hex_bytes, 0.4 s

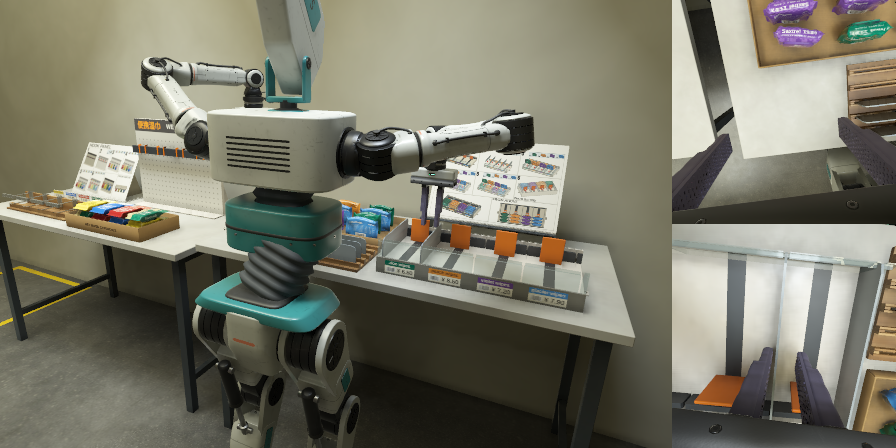R 295 392 1289, 0 100 0, -88 0 48, 28. L -276 240 1531, 0 100 0, 91 0 -42, 128. Base. Camera 531, 0 30 95, 100 -2 0

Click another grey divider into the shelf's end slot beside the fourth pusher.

926CAA6ED7F5803D47C81800800800800800800000800800800
